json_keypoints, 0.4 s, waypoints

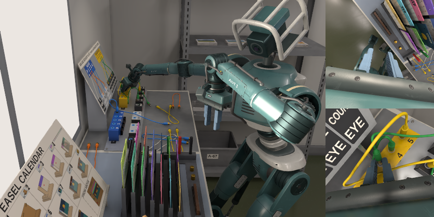R 439 -840 83, 33 -55 -76, -85 -52 0, 14. L 332 164 321, 0 1 -100, 35 -94 -1, 32. Base. Camera 785 1030 807, -28 -87 -41, -95 30 2
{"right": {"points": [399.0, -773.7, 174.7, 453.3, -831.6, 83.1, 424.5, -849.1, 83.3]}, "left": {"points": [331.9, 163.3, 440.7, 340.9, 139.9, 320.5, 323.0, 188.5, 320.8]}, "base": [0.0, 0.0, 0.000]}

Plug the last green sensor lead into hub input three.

{"right": {"points": [388.5, -757.9, 243.7, 438.8, -815.1, 149.9, 415.8, -829.0, 150.0]}, "left": {"points": [331.2, 164.1, 441.6, 340.3, 140.6, 321.4, 322.4, 189.2, 321.7]}, "base": [-0.1, 0.1, 0.000]}
